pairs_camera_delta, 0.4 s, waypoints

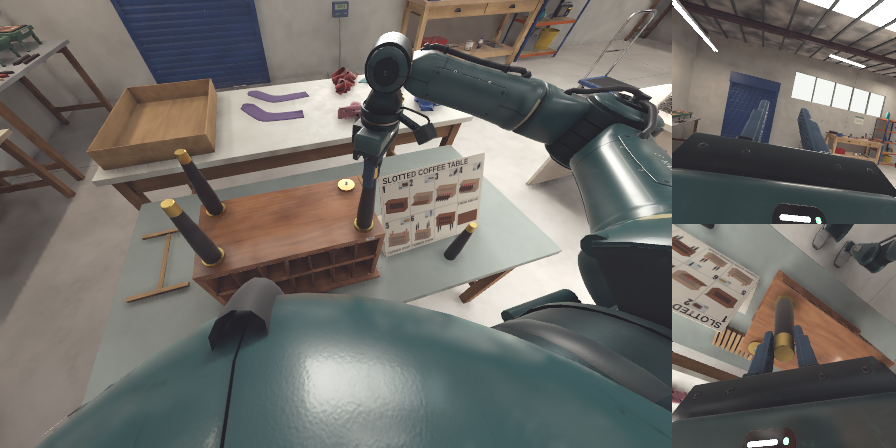R 76 -102 489, 0 61 79, -47 70 -54, 27. L -392 -273 170, -18 -97 18, 98 -15 12, 42. Base. Head -17 52. Camera 748, 0 -61 -79

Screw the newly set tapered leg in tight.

R: position x=-1 y=+0 z=+0 rotation rx=+0.0 ry=+21.5 rz=+27.6 grip=-27 | L: position x=+0 y=+0 z=+0 | base forward=+0 left=+0 turn_left=+0.0 | head pan=-0.1 tilt=+0.0
